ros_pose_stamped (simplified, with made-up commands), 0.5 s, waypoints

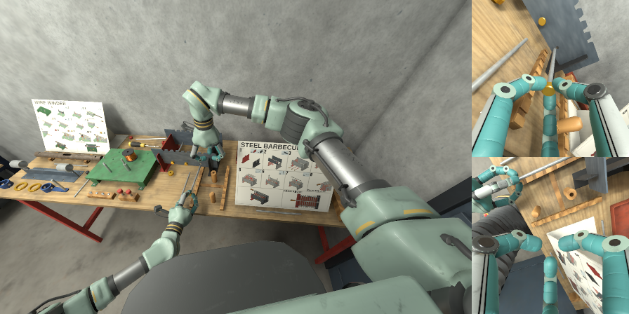R 549 16 1071, 1 0 -100, 40 -92 0, 24, tips 0 -20 132, 17 10 133, -17 10 132. L 519 128 883, 95 -28 -14, 13 -4 99, 10, tips 0 11 145, 12 -7 145, -12 -8 145. Base. Camera 105 -11 1523, 69 -12 -72, -16 -99 0
right_pose: {position: {x: 0.5486, y: 0.0158, z: 1.0707}, orientation: {x: 0.979, y: 0.204, z: 0.004, w: 0.000}}
right_gripper: {position: 0.0241}
right_thumb: {thumb_x: 0.0000, thumb_y: -0.0201, thumb_z: 0.1323}
right_index: {index_x: 0.0174, index_y: 0.0098, index_z: 0.1325}
right_middle: {middle_x: -0.0172, middle_y: 0.0103, middle_z: 0.1323}
left_pose: {position: {x: 0.5192, y: 0.1280, z: 0.8827}, orientation: {x: 0.605, y: 0.452, z: 0.394, w: 0.523}}
left_gripper: {position: 0.0104}
left_thumb: {thumb_x: 0.0000, thumb_y: 0.0110, thumb_z: 0.1453}
left_index: {index_x: 0.0123, index_y: -0.0073, index_z: 0.1449}
left_middle: {middle_x: -0.0119, middle_y: -0.0078, middle_z: 0.1450}
base: {forward: 0.0000, left: 0.0000, turn_left: 0.000}

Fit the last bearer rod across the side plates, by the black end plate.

right_pose: {position: {x: 0.5484, y: 0.0160, z: 1.0710}, orientation: {x: 0.979, y: 0.205, z: 0.004, w: -0.001}}
right_gripper: {position: 0.0242}
right_thumb: {thumb_x: 0.0000, thumb_y: -0.0203, thumb_z: 0.1318}
right_index: {index_x: 0.0176, index_y: 0.0098, index_z: 0.1325}
right_middle: {middle_x: -0.0175, middle_y: 0.0100, middle_z: 0.1323}
left_pose: {position: {x: 0.4958, y: 0.1347, z: 0.8842}, orientation: {x: 0.607, y: 0.449, z: 0.393, w: 0.525}}
left_gripper: {position: 0.0216}
left_thumb: {thumb_x: 0.0000, thumb_y: -0.0091, thumb_z: 0.1333}
left_index: {index_x: -0.0187, index_y: 0.0078, index_z: 0.1219}
left_middle: {middle_x: 0.0201, middle_y: 0.0062, middle_z: 0.1201}
base: {forward: 0.0000, left: -0.0001, turn_left: 0.000}
